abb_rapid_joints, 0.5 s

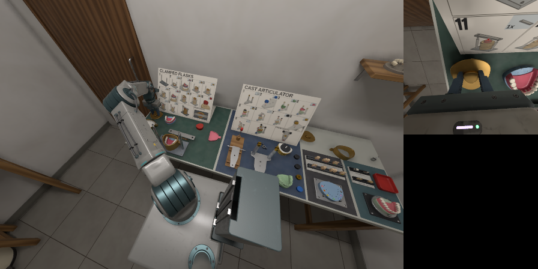R joints 34 68 -36 62 39 60 18, 477 -515 23, 0 0 -100, -100 -1 0, 36. Torso joints 581. Base. Head -74 54. Camera -56 80 733, 17 -57 -80, -96 -28 0
MoveAbsJ [33.8,68.3,-36.3,62.5,39.2,60.4,18.5], vmax, fine, tool0;
g_MoveTo 35.7;
Set_torso [580.9];
Set_base [0.0,0.0,0.0];
Set_head [-73.5,53.5];

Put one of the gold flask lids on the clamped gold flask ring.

MoveAbsJ [32.3,60.4,-39.4,71.4,38.9,61.4,14.3], vmax, fine, tool0;
g_MoveTo 25.6;
Set_base [-0.1,0.0,0.0];
